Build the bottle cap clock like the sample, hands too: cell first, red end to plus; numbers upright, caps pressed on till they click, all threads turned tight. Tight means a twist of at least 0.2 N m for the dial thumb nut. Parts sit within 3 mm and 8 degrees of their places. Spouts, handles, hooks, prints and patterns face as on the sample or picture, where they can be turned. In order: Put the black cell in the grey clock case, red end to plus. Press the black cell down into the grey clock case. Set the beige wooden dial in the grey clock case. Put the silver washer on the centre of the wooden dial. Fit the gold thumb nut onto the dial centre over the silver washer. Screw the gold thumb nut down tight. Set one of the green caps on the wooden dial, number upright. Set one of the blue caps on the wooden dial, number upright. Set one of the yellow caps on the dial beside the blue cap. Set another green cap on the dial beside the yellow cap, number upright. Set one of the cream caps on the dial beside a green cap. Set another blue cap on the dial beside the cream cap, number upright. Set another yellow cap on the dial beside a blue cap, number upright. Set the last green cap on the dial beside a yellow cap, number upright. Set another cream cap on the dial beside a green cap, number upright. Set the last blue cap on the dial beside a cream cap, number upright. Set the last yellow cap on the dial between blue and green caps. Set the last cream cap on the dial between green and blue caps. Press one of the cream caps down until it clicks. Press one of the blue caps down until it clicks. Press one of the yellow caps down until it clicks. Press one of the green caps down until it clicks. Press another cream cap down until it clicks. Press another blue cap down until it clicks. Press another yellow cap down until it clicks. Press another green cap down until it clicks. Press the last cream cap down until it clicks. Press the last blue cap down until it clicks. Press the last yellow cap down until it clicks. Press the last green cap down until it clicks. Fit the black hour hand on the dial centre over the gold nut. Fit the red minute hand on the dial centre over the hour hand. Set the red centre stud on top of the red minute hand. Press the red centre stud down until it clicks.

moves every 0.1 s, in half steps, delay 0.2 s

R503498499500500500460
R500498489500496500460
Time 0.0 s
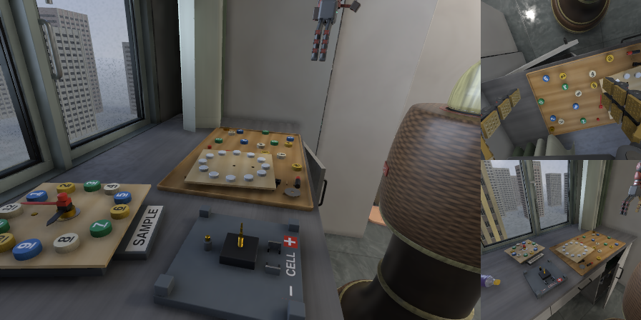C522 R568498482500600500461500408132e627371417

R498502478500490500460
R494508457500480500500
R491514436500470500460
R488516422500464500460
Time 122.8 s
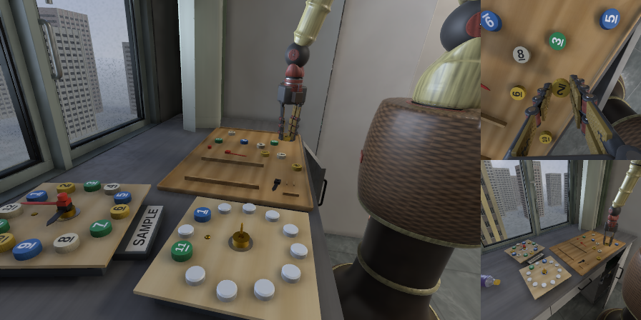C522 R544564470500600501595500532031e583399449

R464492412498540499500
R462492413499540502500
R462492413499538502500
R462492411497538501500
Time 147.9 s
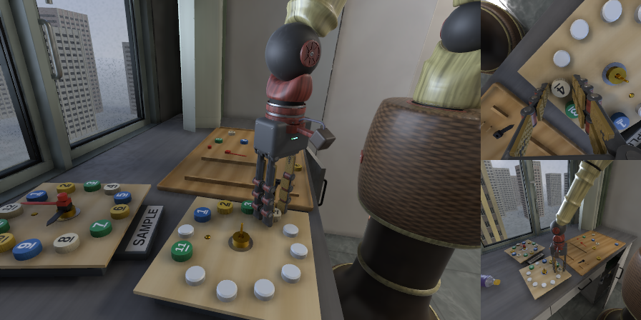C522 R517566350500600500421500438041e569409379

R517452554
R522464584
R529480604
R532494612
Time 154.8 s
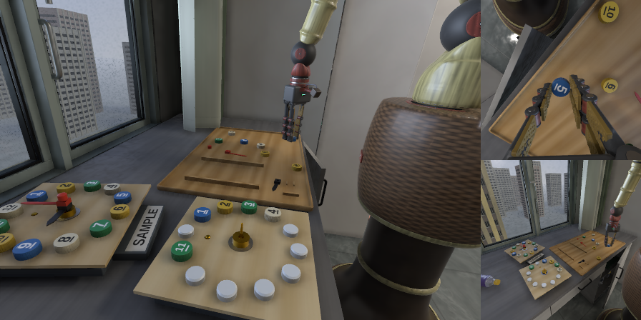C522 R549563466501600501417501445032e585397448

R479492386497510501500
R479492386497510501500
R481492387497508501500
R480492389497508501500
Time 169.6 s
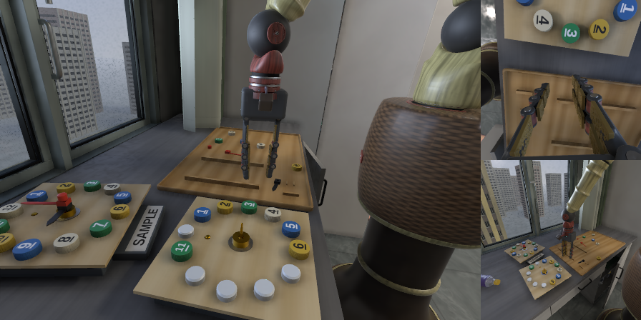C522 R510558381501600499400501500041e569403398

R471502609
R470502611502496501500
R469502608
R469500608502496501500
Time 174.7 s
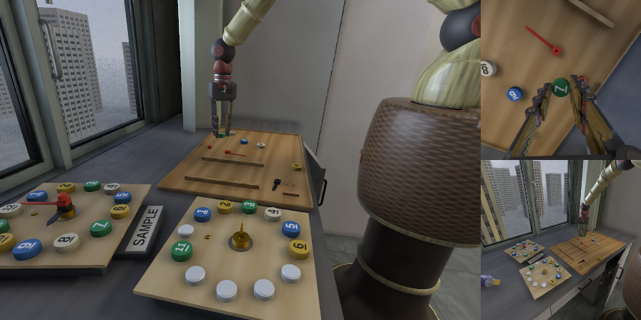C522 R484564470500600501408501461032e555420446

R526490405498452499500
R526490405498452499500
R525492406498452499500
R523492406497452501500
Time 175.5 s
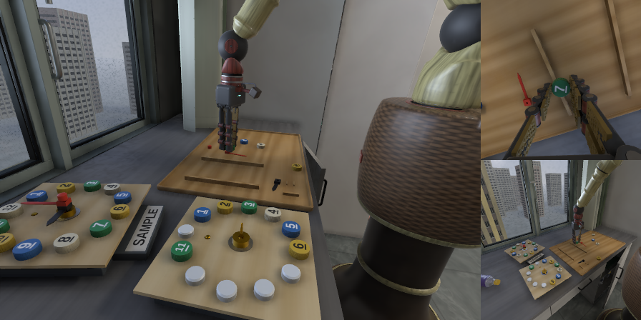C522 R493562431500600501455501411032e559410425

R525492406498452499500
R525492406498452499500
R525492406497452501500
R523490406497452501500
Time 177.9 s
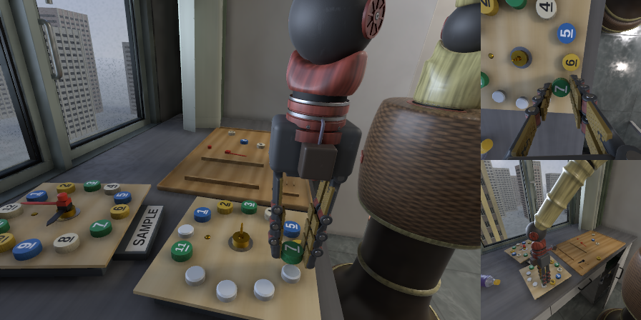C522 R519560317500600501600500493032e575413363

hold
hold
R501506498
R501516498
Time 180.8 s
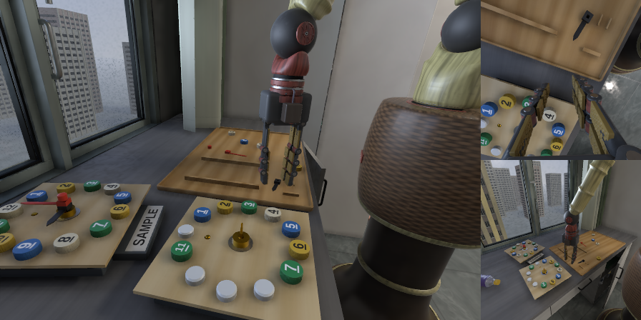C522 R520558375500600499597500523041e574400395

R504502618502484501500
R504502618502484501500
R503502620502482501500
R503502620503482499500
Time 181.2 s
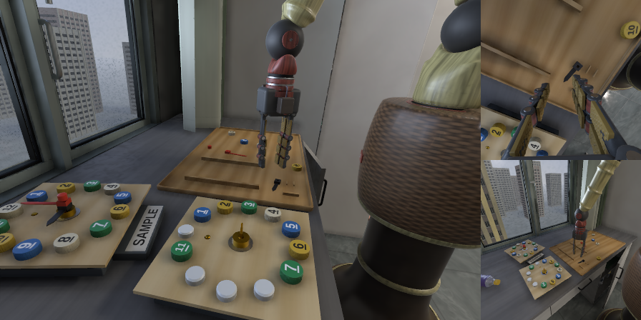C522 R521559399500600499594501534041e574399408

R503502620503482499500
R504502618502484501500
R504502618502484501500
R503502620502482501500
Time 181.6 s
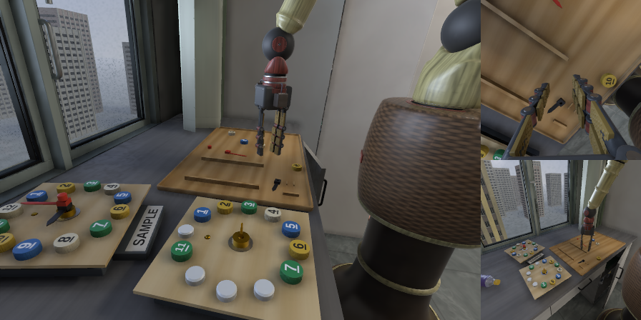C522 R521560424500600499589500546041e573399422

R501502619502482501500
R501502619504484501500
R501504619504484501500
R500508617503482499500
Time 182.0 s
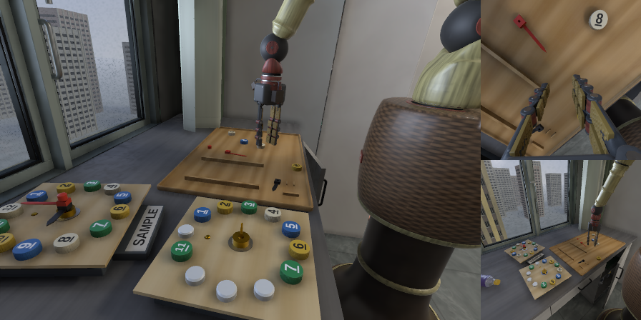C522 R522561448500600498582501557041e573401436

R501514604503484499500
R502520585502488501500
R502522555502492501500
R501520529
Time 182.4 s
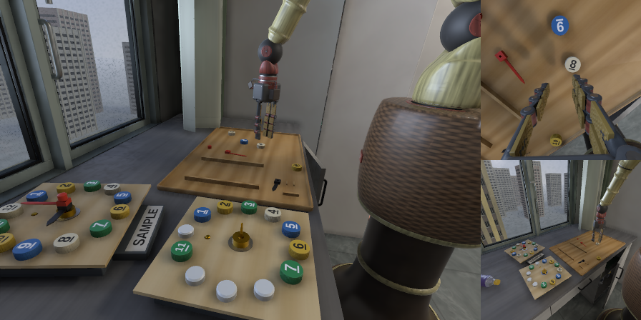C522 R522564471500600499575500566041e573405449

R501512509
hold
R500498500
hold
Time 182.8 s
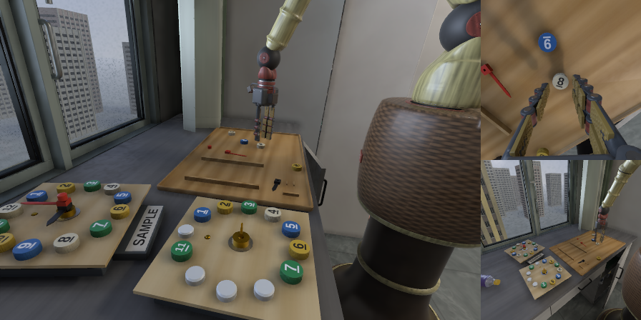C522 R522568479500600499573500569041e571409454

hold
hold
R502512501
R502528501
R503536499
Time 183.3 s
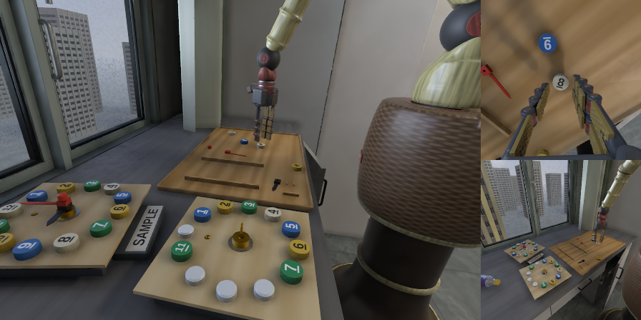C522 R522568479500600500573500569041e571409454

R502528501
R503516499
hold
hold
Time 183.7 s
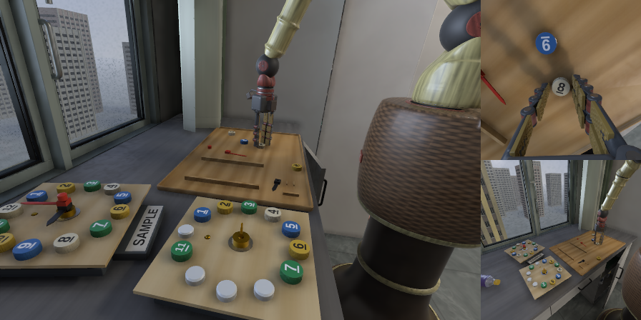C522 R522575479500600500573500568041e568414455

R504496501500500500488
hold
hold
hold
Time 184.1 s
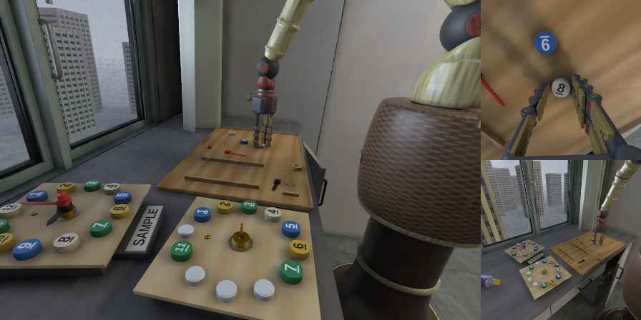C522 R522576479500600500573500568041e568414455

hold
hold
hold
hold
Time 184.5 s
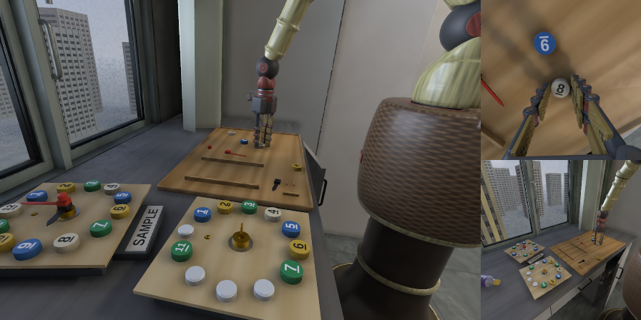C522 R522576479500600500573500568033e568414456

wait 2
R501484498
R501468496
R500448483499498502500
R500442461500494500500
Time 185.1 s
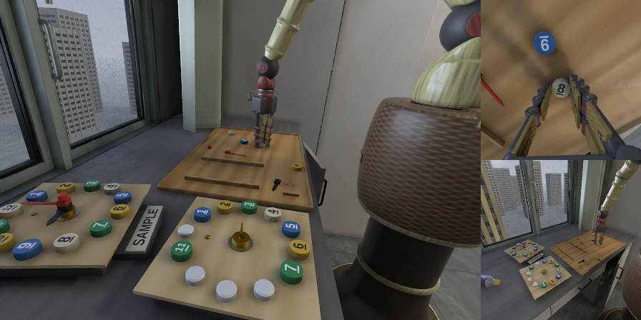C522 R522575479500600500573500568031e568414455

R495446431500490500500
R493460405500484500500
R493474389500482500500
R494482387500482500500
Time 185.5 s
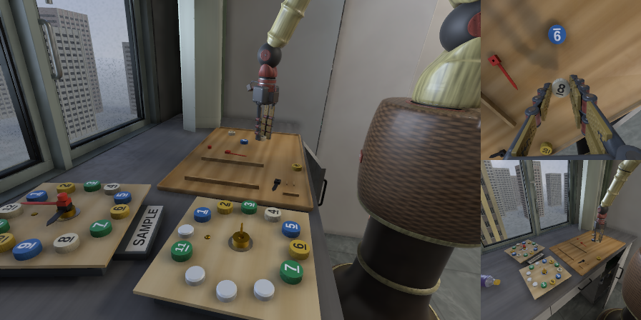C522 R522565471500600500570500571031e572405449

R494488387498482499500
R494488387498482499500
R496488388498482499500
R494488387497482501500
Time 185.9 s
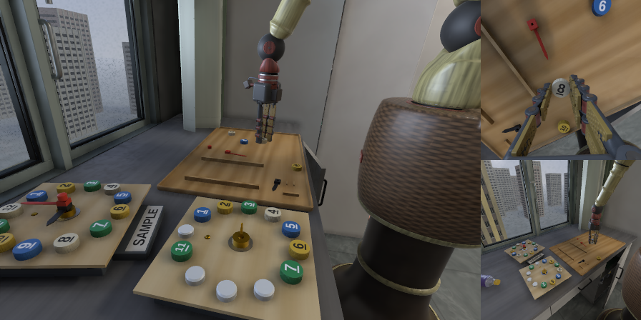C522 R520561448500600501561499579031e573401435

R494488387497482501500
R494488387498482499500
R494488387498482499500
R494488387498482499500
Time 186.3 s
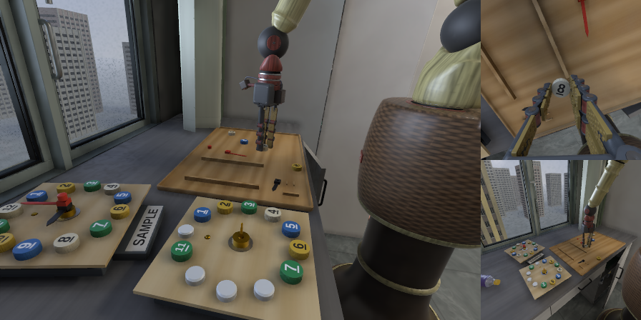C522 R518559425500600501550499587031e573399422

R494488387497482501500
R492486387496482500500
R492486387496482500500
R492486387498482499500
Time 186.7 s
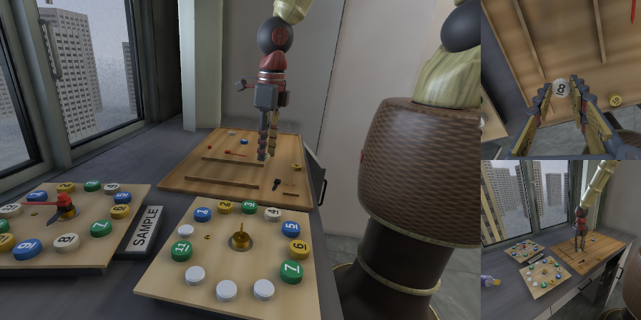C522 R516557402500600501538499592031e573399409

R494488387498482499500
R492488387498482499500
R492486387497482501500
R494486387497482501500
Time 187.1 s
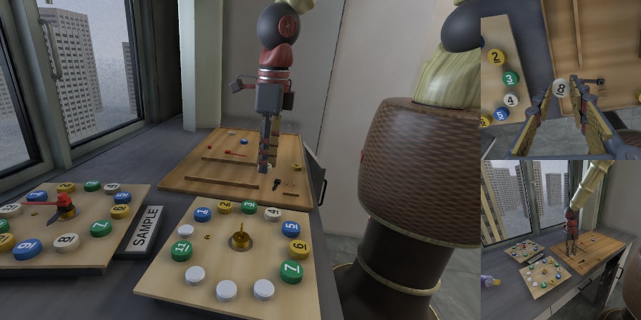C522 R515555378500600501526499596031e573400397

R494486387497482501500
R492488387498482499500
R492488387498482499500
R491486389497482501500
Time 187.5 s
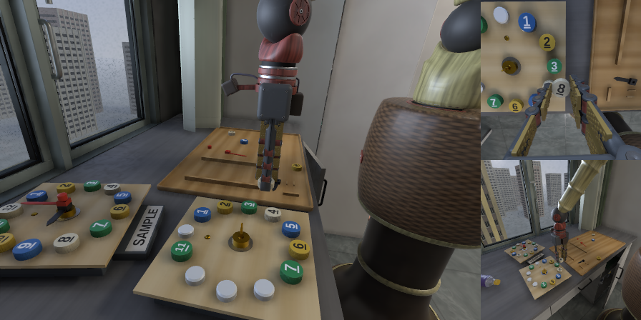C522 R513552355500600501514499599031e574402385

R493486389497482501500
R495490390497482501500
R494502392498482499500
R495516401498482499500
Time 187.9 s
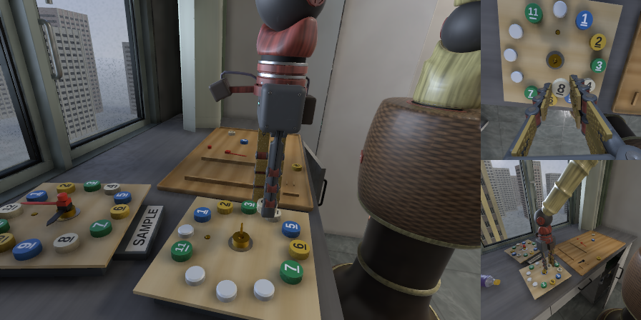C522 R511550331500600501501499600031e573407373

R495536427497484501500
R498546456497488501500
R500544483497492501500
R501530496
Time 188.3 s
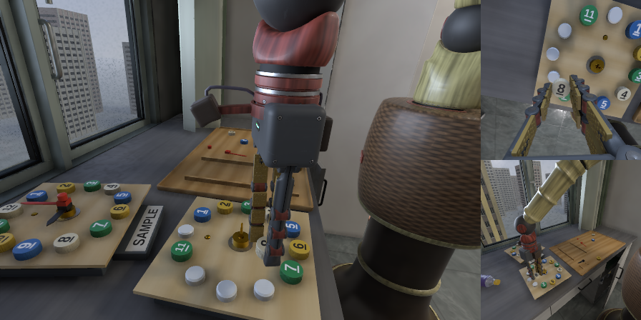C522 R509554311500600501489499599031e571416362

R504514501
hold
hold
hold
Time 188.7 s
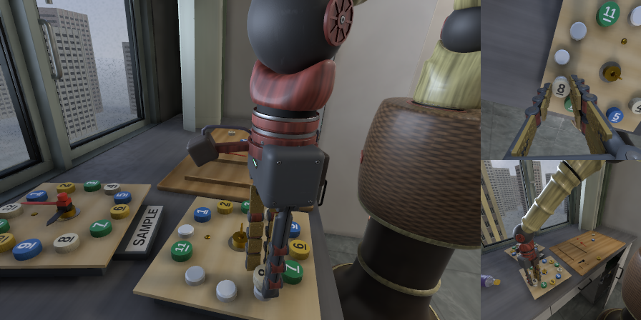C522 R509562309500600500485500599031e570421359

R502506501500502500500
R501516503
R501522503500502500500
R502518501500502500509
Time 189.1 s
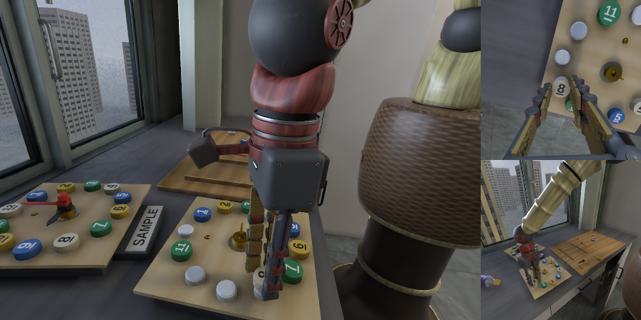C522 R509563308500600500486500599031e569421359

hold
R502498501
hold
hold
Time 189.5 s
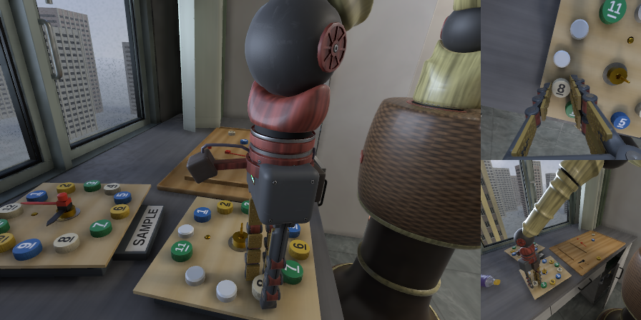C522 R509566309501600500487500599034e568424358

hold
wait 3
R504480501
R504464501
R502440505499502502500
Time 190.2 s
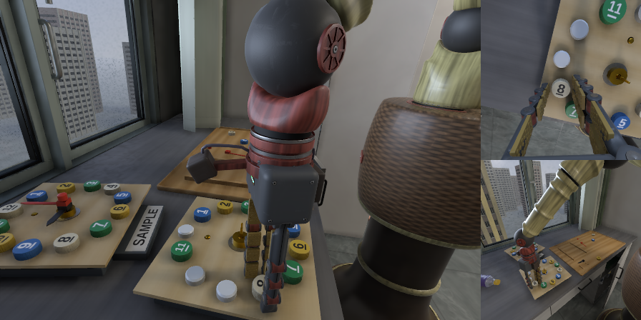C522 R509566309500600500487500599041e568424358

R502432516500506500500
R501436546500512500500
R502454576500518500500
R501476604500520500500
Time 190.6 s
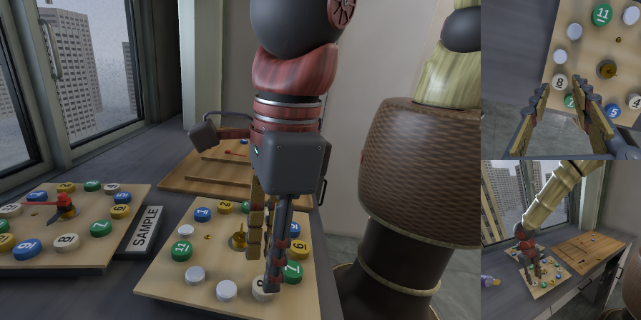C522 R509557310500600500489500599041e571417361

R499490614500520500500
R501502621503520499500
R500504618503520499500
R501504619502520501500
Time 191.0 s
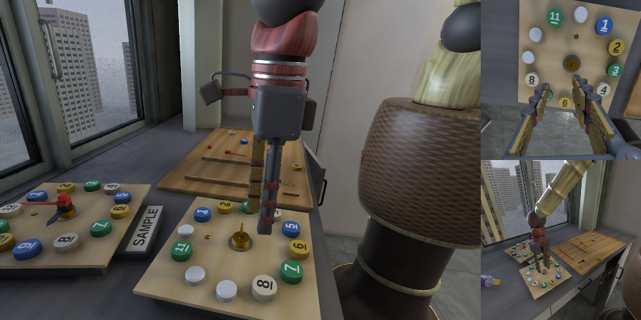C522 R509551329500600499502501600041e572408372

R501504621500520500500
R501504621502520501500
R499504620502520501500
R501504619502520501500
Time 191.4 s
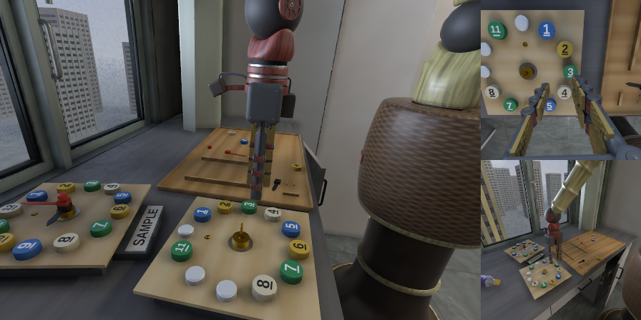C522 R508552353500600499516501599041e571404385

R501506621503520499500
R499504620503520499500
R499504620502520501500
R501504619502520501500
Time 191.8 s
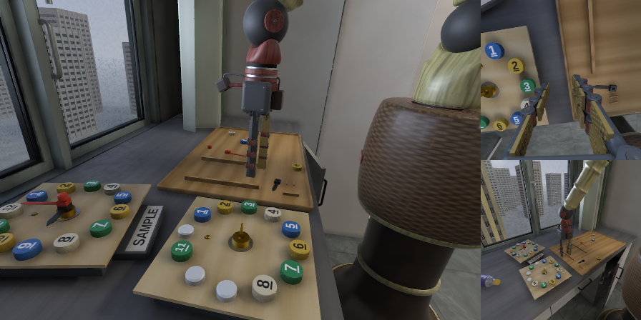C522 R508554378500600499530501595041e570401397

R501504619502520501500
R499504620502520501500
R499506620502520501500
R499506620502520501500
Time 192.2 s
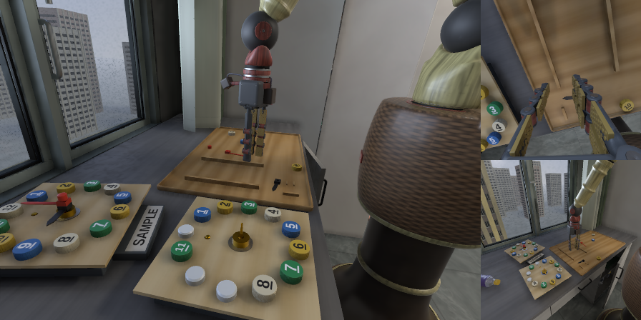C522 R507556403500600499544501590041e569401410

R499504620503520499500
R499504620503520499500
R499504620502520501500
R499504620502520501500
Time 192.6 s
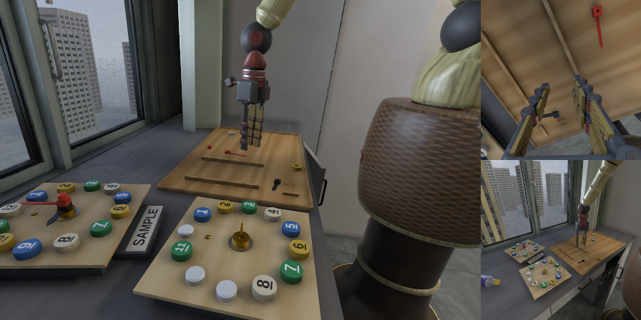C522 R507557428500600499556501583041e568402424

R498504622502520501500
R496504621502520501500
R499506620502520501500
R497506620502520501500
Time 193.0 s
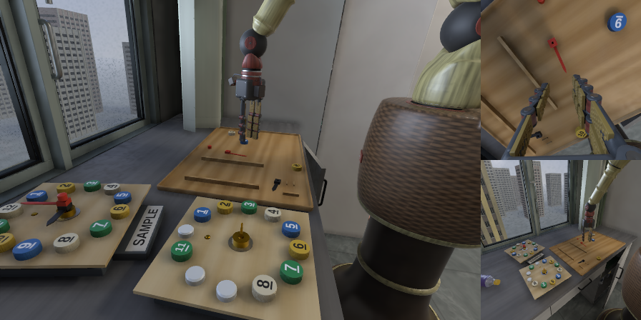C522 R506559452500600499567501574041e567405437

R499510616503520499500
R497520602503518499500
R499528584502514501500
R501530552502508501500
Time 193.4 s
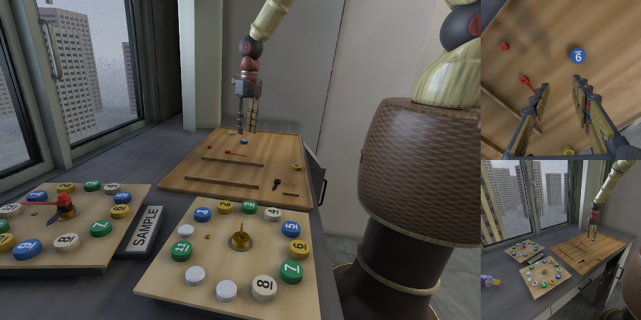C522 R506561477500600499577501563041e567409451

R501524524504504501500
R502514505
R500502500502500501500
hold
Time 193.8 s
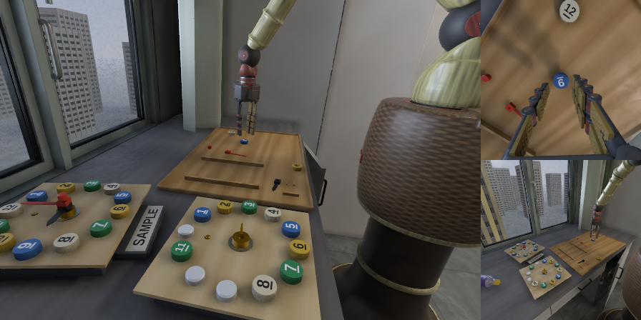C522 R506567489500600499582500558041e565416458

hold
R501514498
R501528498
R503536497
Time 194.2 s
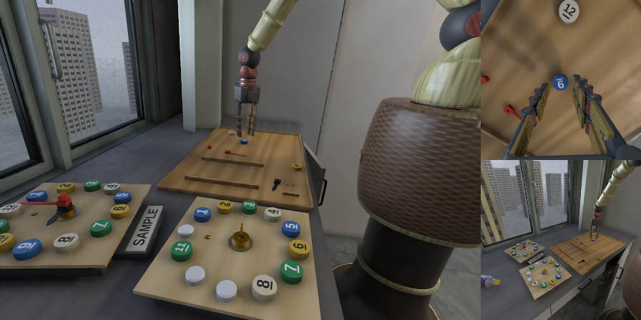C522 R506568489500600500582500558041e565416458

R503530499
R503516499
hold
hold
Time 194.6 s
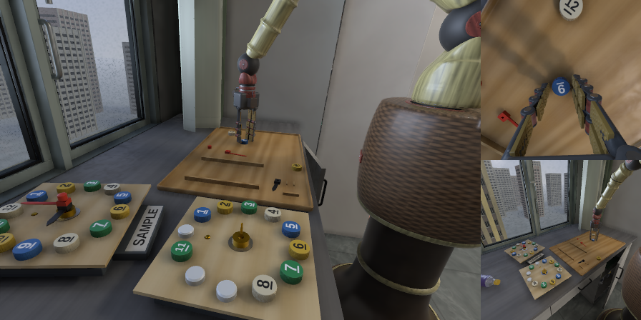C522 R506575489500600500582500558041e562421459

R502496501500500500488
hold
hold
Re491500507
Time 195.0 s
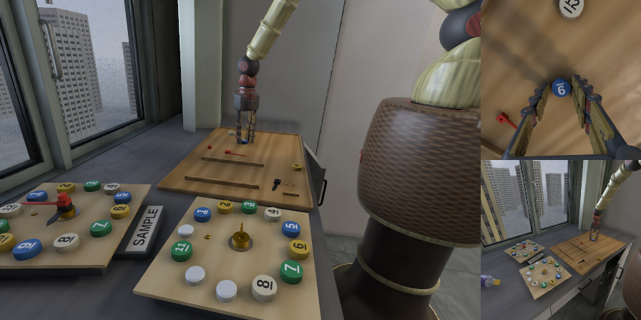C522 R506576489500600500582500558041e562422460

hold
hold
hold
hold
